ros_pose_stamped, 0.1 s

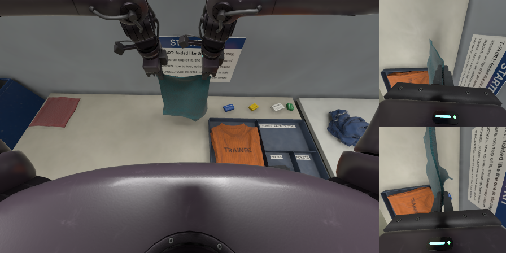R 535 -58 453, 24 6 -97, 97 -1 24, 5. L 535 119 452, 25 -4 -97, 97 0 25, 3. Base. Head 0 63. Camera 121 3 816, 45 0 -89, 0 -100 0
right_pose: {position: {x: 0.5348, y: -0.0578, z: 0.4526}, orientation: {x: 0.703, y: 0.700, z: 0.108, w: 0.066}}
right_gripper: {position: 0.0048}
left_pose: {position: {x: 0.5352, y: 0.1187, z: 0.4525}, orientation: {x: 0.702, y: 0.701, z: 0.074, w: 0.102}}
left_gripper: {position: 0.0030}
base: {forward: 0.0000, left: 0.0000, turn_left: 0.000}
head: {pan: -0.001, tilt: 1.100}

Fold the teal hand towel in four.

right_pose: {position: {x: 0.5348, y: -0.0584, z: 0.4528}, orientation: {x: 0.704, y: 0.699, z: 0.109, w: 0.065}}
right_gripper: {position: 0.0042}
left_pose: {position: {x: 0.5351, y: 0.1181, z: 0.4526}, orientation: {x: 0.703, y: 0.700, z: 0.075, w: 0.101}}
left_gripper: {position: 0.0000}
base: {forward: -0.0009, left: 0.0467, turn_left: 0.000}
head: {pan: 0.001, tilt: 1.099}
